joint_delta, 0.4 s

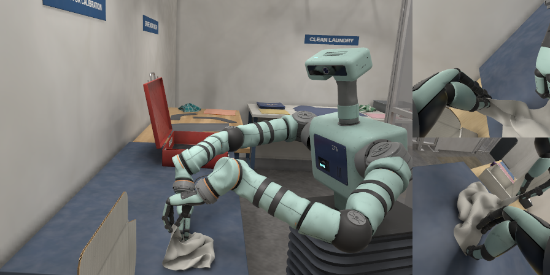R joints 94 20 -73 51 118 -61 -13, 619 83 16, 0 0 -100, 31 95 0, 36, tips 12 15 104, 18 63 105, 4 63 105. L joints 66 50 -36 92 63 -76 58, 677 192 96, 26 -5 -96, -95 18 -26, 0, tips 10 -34 105, 19 -38 104, 5 -41 106. Torso joints 190. Base. Camera 824 1037 528, -25 -94 -23, -97 25 4

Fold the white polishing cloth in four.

R492495500495495505493501t500500500i500500500m500500500 L501499500497500502498501t504481492i498509495m499509496 B500500500
